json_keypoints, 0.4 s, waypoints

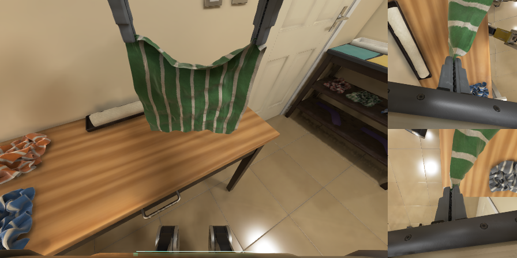R 418 -125 1169, -1 0 -100, 76 65 -1, 2. L 419 123 1173, -1 0 -100, -100 0 1, 2. Base. Head 0 50. Camera 117 0 1252, 65 0 -76, 0 -100 0
{"right": {"points": [419.0, -123.9, 1288.5, 410.0, -131.6, 1168.6, 426.5, -117.4, 1168.5]}, "left": {"points": [419.4, 122.6, 1292.7, 407.7, 122.6, 1172.7, 429.6, 122.5, 1172.6]}, "base": [0.0, 0.0, 0.000], "head": [0.001, 0.868]}

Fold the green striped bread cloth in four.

{"right": {"points": [419.0, -123.9, 1288.6, 410.7, -131.0, 1168.7, 425.8, -118.0, 1168.5]}, "left": {"points": [419.3, 122.5, 1292.5, 408.6, 122.4, 1172.6, 428.6, 122.3, 1172.4]}, "base": [-0.1, 0.0, 0.000], "head": [0.002, 0.866]}
